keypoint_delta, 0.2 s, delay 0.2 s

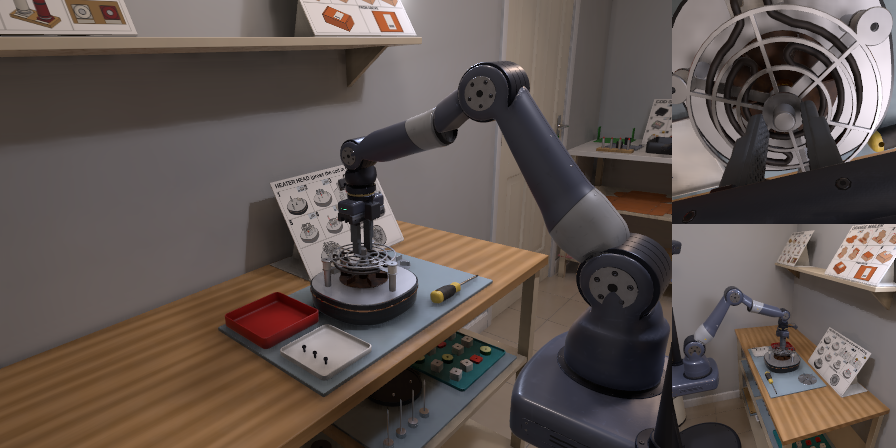R 42 412 1071, 0 100 1, 71 0 70, 29. Base. Camera 571, -2 31 95, 100 5 0

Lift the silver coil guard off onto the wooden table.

R500506500 B500500500
